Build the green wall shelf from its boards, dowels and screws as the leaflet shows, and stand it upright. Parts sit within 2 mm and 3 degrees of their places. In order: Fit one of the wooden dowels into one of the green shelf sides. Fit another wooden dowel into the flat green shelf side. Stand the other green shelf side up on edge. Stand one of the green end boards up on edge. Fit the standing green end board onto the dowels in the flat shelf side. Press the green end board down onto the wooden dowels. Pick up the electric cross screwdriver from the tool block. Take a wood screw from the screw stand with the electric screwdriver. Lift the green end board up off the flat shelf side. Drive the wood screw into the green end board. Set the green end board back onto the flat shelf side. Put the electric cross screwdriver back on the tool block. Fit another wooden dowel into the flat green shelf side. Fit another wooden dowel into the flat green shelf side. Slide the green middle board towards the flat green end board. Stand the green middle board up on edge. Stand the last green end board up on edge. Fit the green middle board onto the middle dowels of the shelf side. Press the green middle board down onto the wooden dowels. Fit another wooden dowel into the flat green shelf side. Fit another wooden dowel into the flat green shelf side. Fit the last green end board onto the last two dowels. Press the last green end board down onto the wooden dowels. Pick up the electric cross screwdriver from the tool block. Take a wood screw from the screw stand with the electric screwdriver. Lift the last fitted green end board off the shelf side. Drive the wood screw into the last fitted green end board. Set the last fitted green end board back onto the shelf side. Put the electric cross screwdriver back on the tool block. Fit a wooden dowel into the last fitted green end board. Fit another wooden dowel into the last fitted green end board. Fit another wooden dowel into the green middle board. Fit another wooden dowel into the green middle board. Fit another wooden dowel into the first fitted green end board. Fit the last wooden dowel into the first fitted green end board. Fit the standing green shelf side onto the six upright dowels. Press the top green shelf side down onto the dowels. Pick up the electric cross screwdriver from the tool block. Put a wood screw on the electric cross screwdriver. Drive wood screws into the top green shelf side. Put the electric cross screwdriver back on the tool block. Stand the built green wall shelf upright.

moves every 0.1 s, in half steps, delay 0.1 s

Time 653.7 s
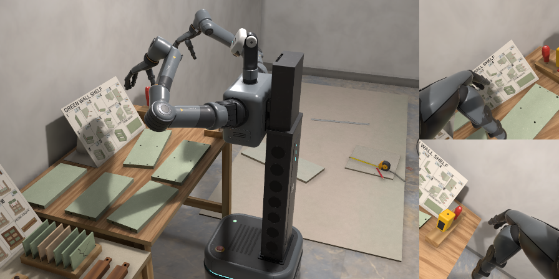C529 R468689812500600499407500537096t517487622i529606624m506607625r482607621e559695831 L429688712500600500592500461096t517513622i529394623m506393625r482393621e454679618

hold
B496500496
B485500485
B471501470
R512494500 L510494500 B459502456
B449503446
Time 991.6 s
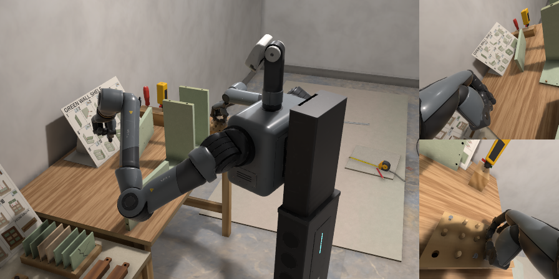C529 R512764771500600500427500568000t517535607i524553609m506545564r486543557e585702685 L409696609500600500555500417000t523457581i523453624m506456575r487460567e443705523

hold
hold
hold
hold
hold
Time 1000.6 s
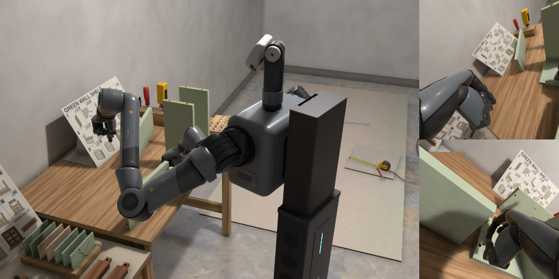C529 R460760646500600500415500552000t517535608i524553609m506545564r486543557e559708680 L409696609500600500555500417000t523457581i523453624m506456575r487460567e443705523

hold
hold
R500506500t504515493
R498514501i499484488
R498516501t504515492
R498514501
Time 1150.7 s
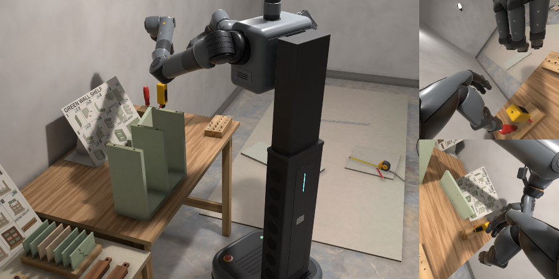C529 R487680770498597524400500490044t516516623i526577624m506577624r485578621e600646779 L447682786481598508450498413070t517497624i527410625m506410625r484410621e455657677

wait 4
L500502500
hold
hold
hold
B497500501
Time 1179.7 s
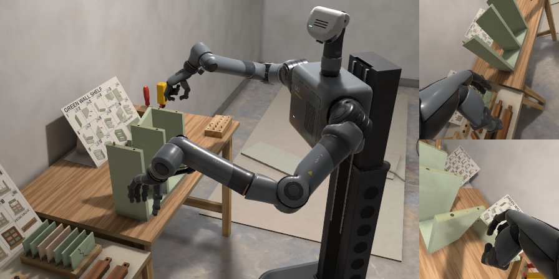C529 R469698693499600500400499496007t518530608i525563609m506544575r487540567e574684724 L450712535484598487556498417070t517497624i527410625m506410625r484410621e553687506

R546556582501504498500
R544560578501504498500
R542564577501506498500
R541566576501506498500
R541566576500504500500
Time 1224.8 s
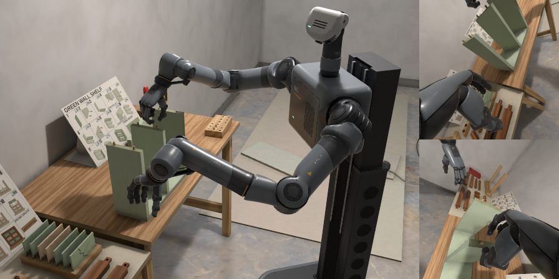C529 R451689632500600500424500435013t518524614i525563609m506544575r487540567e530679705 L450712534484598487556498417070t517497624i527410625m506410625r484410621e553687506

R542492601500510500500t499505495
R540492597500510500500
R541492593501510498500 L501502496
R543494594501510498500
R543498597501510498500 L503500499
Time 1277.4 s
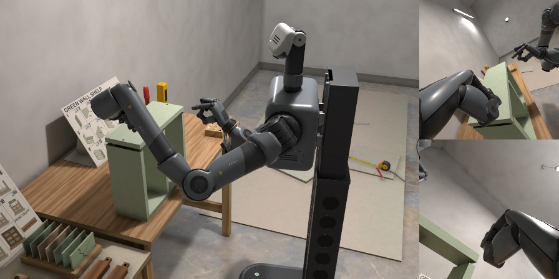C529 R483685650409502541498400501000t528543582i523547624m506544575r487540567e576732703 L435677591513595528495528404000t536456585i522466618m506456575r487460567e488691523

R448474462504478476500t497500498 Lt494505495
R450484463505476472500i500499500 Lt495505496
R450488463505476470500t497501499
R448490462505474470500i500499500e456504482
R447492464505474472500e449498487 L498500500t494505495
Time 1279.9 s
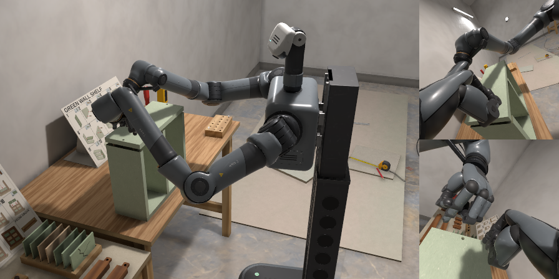C529 R414680601484594471433468433000t523544581i524548624m506544575r487540567e501683680 L435678591513595528495528404000t536456584i522466618m506456575r487460567e489691523

R485500491501494492500
Lt495505495
R500500502500500500500
Lt494505495
hold
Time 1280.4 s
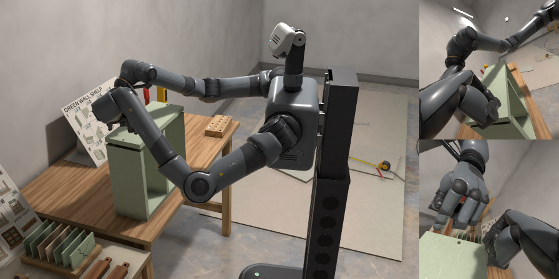C529 R412680600489595471434471431000t523544581i524548624m506544575r487540567e500680677 L435678591513595528495528404000t532460581i524452624m506456575r487460567e489691523

Lt497501498i500497501
Lt497500498i500499500
Lt497499498i500501500
R502502502
Lt497498498
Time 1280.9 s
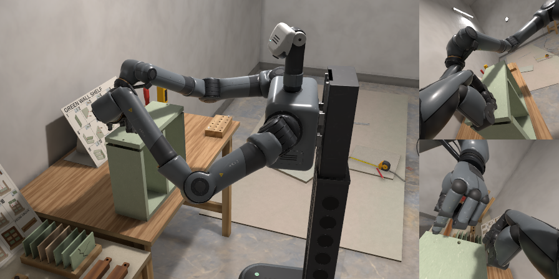C529 R413680600489595471434471431000t523544581i524548624m506544575r487540567e500680677 L435678591513595528495529404000t528459581i524452624m506456575r487460567e489691523

hold
Li500501500
Lt499499499
R500504500 L500506498502500500500t499499499
R500516498498500500500 L501520494504502503500
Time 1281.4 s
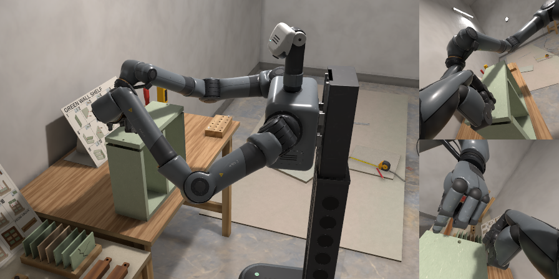C529 R413681600489595471434471431000t523544581i524548624m506544575r487540567e500680677 L435678591513595528495529404000t525457581i524453624m506456575r487460567e489692523

R501526496498498502500 L501530492504504503500
R501528496 L501532494502502502500
R500526498 L500526498
R502522500 L502524500
R500520500 L502522502
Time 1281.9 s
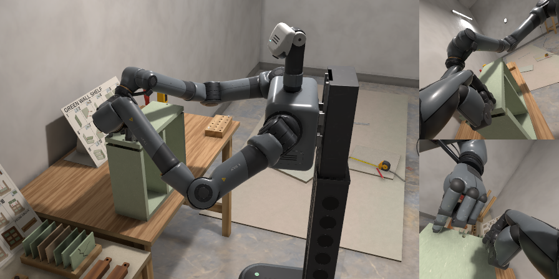C529 R413687600488595470435470431000t523544581i524548624m506544575r487540567e501684678 L435686590512595530493531405000t524457581i523453624m506456575r487460567e492696521

R500524498 L502524502
R498530498i500498499 L500530502
R497536495 L500536502
R497538495i500497499 L500540502498502498500t500499499
R497538495
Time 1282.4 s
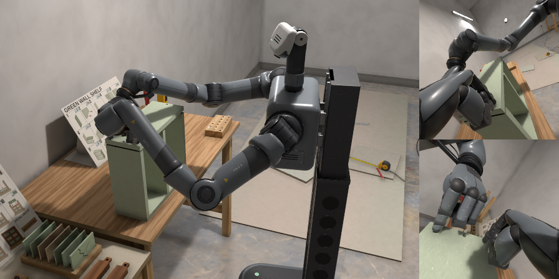C529 R413688600486594469435467431000t523544581i524549625m506544575r487540567e502686678 L436687590510594531493532406000t524457581i523455623m506456575r487460567e492697521

R497536495503500494500i500494498 L500538502
R495536495i500495498 Li500497501
hold
Li500496501
R496536497i500496498 L499540504
R497538495 L499542504i500496502
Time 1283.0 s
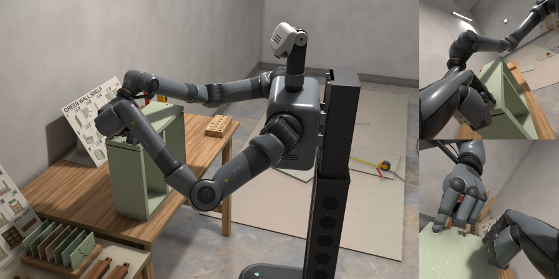C529 R413689600486594469435467431000t523544581i524548624m506544575r487540567e502686678 L436687590510594532492532406000t524458581i523455623m506456575r487460567e492698521

R497540495 L499544504i500497501
R497542495 Li500495502
R495544495 Li500495502
Li500496501
Ri500496498 Li500494502
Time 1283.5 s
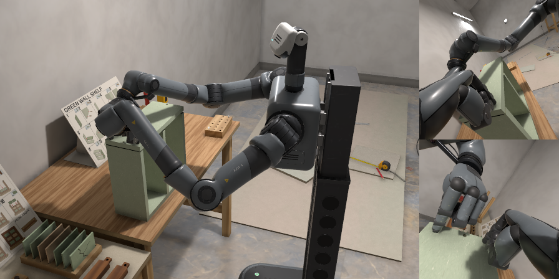C529 R413689600485594468435467432000t523543581i524548624m506544575r487540567e502687678 L436687591510594532492532406000t524457581i523455623m506456575r487460567e492698521

hold
Lt499499500i501493503
hold
R496538497 L498540500
R496524497 L498526500
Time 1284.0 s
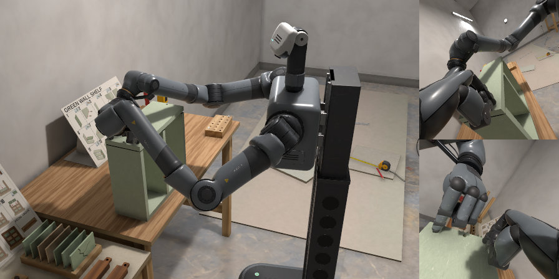C529 R413689600485594469435467432000t523543581i524548624m506544575r487540567e502687678 L436687590510594531492532406000t524456580i523454623m506456575r487460567e492698521

R498510500 L498510500i500494502
R500494502 L498494500
R503476507 L501476504
R505456515 L507456516i500499500
R514454533i500499500 L516456535i500503499
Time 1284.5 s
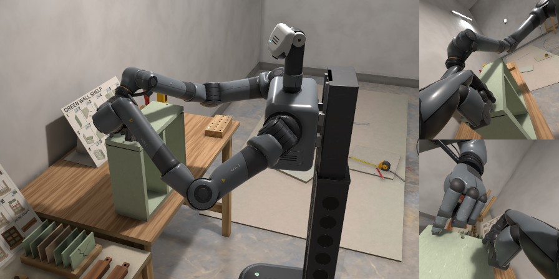C529 R413684601488595470434470431000t523543581i523546623m506544575r487540567e501683678 L436682591512595530492531405000t523455581i524449625m506456575r487460567e490695522

R527476566i500501500 L529478568i500504499
R537496592e527524576 L538496594i500504499
R540506605e536526584 L542502605i500502499
R542506607i500501501 L543500603
R543504603 L543500601
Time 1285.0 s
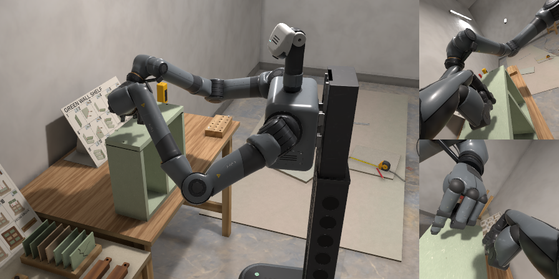C529 R423681624487595470434469431000t523543581i523547624m506544575r487540567e509688696 L446679614512595529492530405000t523456580i524453624m506456575r487460567e487696530

R543504601 L544502599i500499500
R543504603 L544502599
R543504605 L541502601
R542504605i500499500 L541502603
R541504601 L542500599
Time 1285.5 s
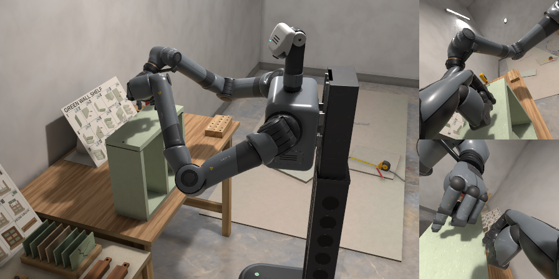C529 R435682651487595470434469431000t523544581i524548624m506544575r487540567e523694712 L458680641513595529492530405000t523456581i523453624m506456575r487460567e483696543

R538504596 L541500592
R534504585 L534500581
R527502566 L525502563
R519502544 L517502542
R509502520 L507500517
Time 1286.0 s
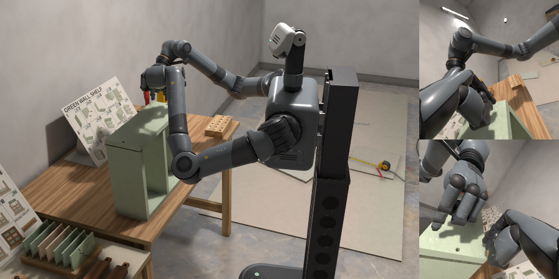C529 R443683671487595470434469431000t523544581i524548624m506544575r487540567e534695720 L468680661513595529492530405000t523456581i523453624m506456575r487460567e481694555

L502500502
hold
hold
hold
R500510498502500498500 L498514498500498500500
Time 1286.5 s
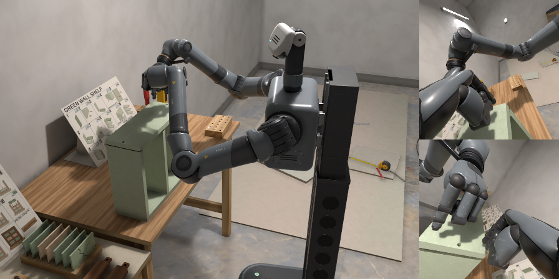C529 R443683672488595470434470431000t523544581i524548624m506544575r487540567e534695720 L468680661513595530492531405000t523456581i523453624m506456575r487460567e481694555

R501518496503498496500 L497526495
R501522496 L499528496
R500524498 L500526498
R500524500 L502524500
R500522500 L502522502
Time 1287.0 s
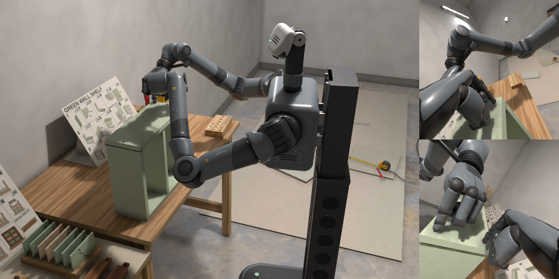C529 R444687671489595471435471430000t523544581i524548624m506544575r487540567e535697720 L467686660512595530493531405000t523456581i523453624m506456575r487460567e483698553

R500528498 L502524502
R499532496 L499528504
R498532498 L499528504
hold
R498530498
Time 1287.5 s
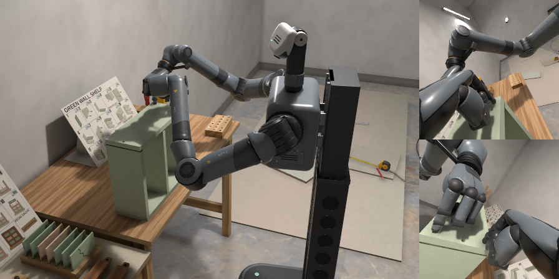C529 R444688671487595471435470431000t523544581i524547624m506544575r487540567e536698720 L468687660511594531493532406000t523456581i524453624m506456575r487460567e483699552

Li500498501
hold
R496532497 L499528506i500499500
R496534497i500499499 L499530506i500501500
R496536497 L499532506
R496538497 L499536506i500499500
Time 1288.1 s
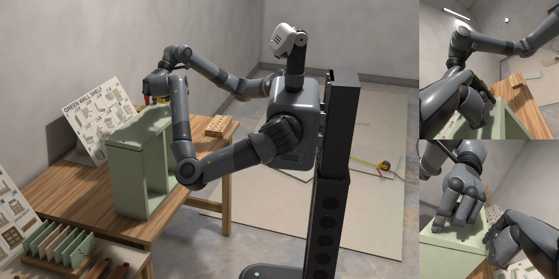C529 R444689671487595470435469431000t523544581i523547624m506544575r487540567e536698720 L468687661511594532493533406000t523456581i524452624m506456575r487460567e483699553

R498540498i500497499 L499538506i500502499
R498542498i500499500 L499540506
R498544498i500498500 L499542506i500498501
R496546497 L499544506i500498501
R497546495i500497499 L499546506i500499500
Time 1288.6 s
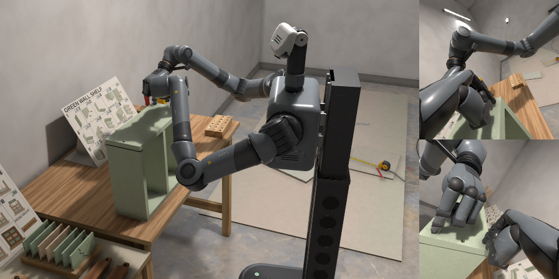C529 R444689671486595470435469431000t523544581i523546623m506544575r487540567e536699720 L468687661511594533493533406000t523456580i524453624m506456575r487460567e484699552

Ri500499500 L499546506i500502499
hold
Ri500501500
Ri500501500 L499548506
hold
Ri500499500 L499546504i500502500
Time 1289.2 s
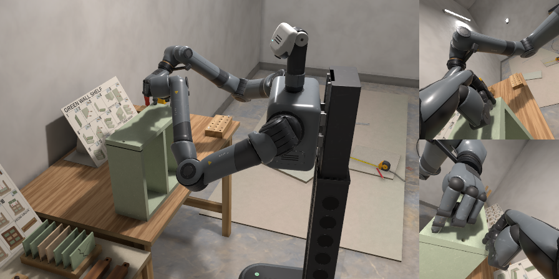C529 R444689671486595471435469431000t523543581i523546623m506544575r487540567e536699720 L468687661511594533493534406000t523455581i523454623m506456575r487460567e484700553

R497546495i500500501
L499542504i500502499
R497548495i500502501 Li500501500
Li500499500
Lt500499500
R495548495503498492500
hold
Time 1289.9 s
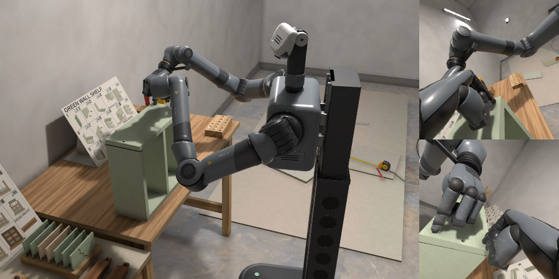C529 R444689671486595470435469431000t523544581i523546624m506544575r487540567e536699720 L468688661511594532494533406000t523457581i523453624m506456575r487460567e484700552

R497546495 L499542506
R497544495 L499544508
L499546508
L499548508
Li500498501
Ri500503501
hold
L499550508i500499500
R496542497 L499548508
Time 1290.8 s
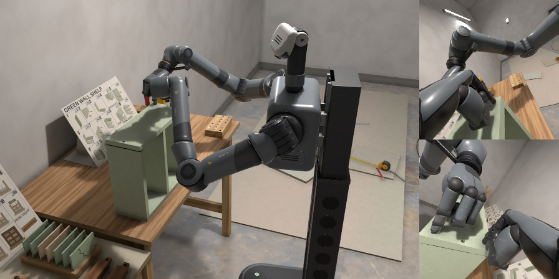C529 R444689671486595471435469431000t523544581i523546623m506544575r487540567e536699720 L468688661511594533493534406000t523456581i523453624m506456575r487460567e484700552

R496532497 L499536506
R498520500 L497522504i500501500
R498506500i500502501 L496506499
R500494502 L496490497i500502499
R500478502 L498470498i500501500
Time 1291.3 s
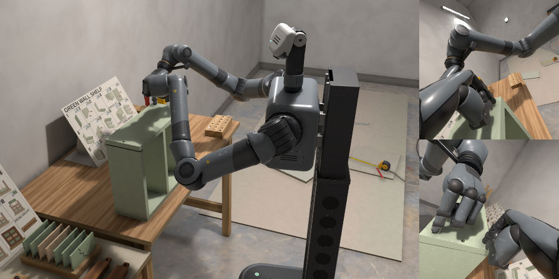C529 R444689671490595471434472430000t523544581i524549624m506544575r487540567e536698720 L467687661512595530493531405000t523456581i523453624m506456575r487460567e483698553

R500464500i500499500 L499456494
R502460498i500498499 L497460471
R502466500 L491470446i500501500
R500480500i500499500 L487484423
R498494498i500499500 L485496414i500501500
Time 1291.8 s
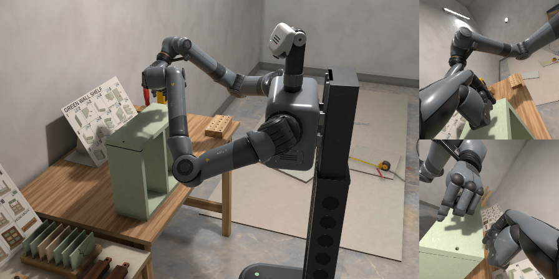C529 R444680672490595472434472430000t523544581i523547624m506544575r487540567e533693720 L465678650512595530493531405000t523456581i524452624m506456575r487460567e482695548

L489502425
Ri500499500 L493502446
L497502473
hold
hold
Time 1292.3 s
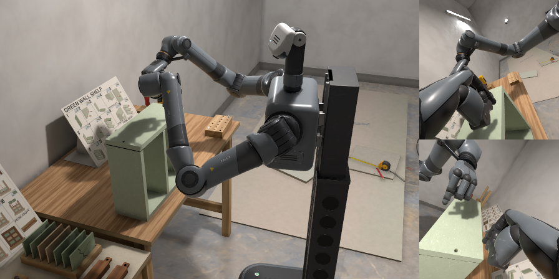C529 R443680671490595472434472430000t523544581i523547624m506544575r487540567e532693720 L463678638512595530493531405000t523456581i523453624m506456575r487460567e484697540

hold
L500502500
hold
L500502500
L498502500
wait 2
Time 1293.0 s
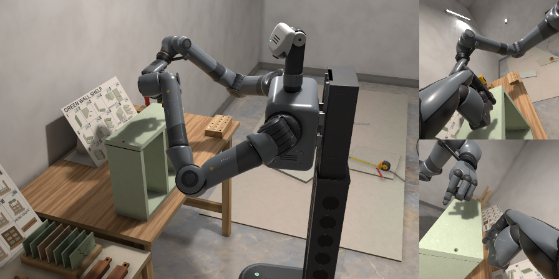C529 R443680671490595472434472430000t523544581i523547624m506544575r487540567e532693720 L463678638512595530493531405000t523456581i523453624m506456575r487460567e484697540

hold
R500496500 L502496500
R500484500e502484500 L502484500e501482496
R500466500e502466500 L500466500e501464496
R502454500e502456500 L500454498e500454498
R502450498e500454500 L502450498e500454500
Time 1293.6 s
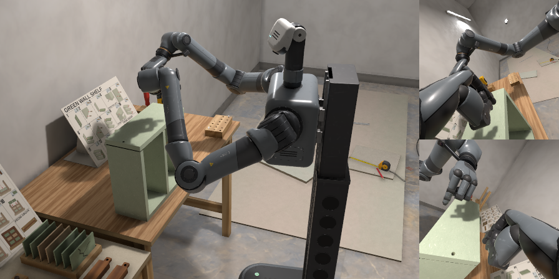C529 R443673672490595472434472430000t523544581i523547624m506544575r487540567e532687720 L463671638512595530493531405000t523456581i523453624m506456575r487460567e484690539

R500452498e500454500 L500452500e500454500
R500462500e504460501 L500462500e502460498
R500478500e506474501 L500480500e503476496
R500494500
hold
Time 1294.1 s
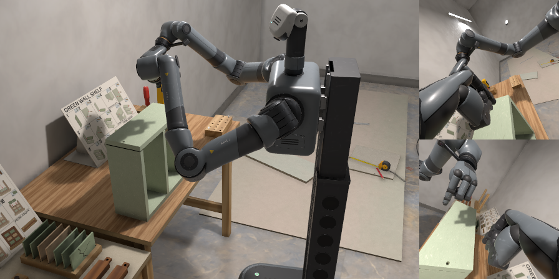C529 R444665671490595472434472430000t523544581i523547624m506544575r487540567e533678720 L463663638512595530493531405000t523456581i523453624m506456575r487460567e484682539

hold
R500498500
hold
B504500499
B514500495
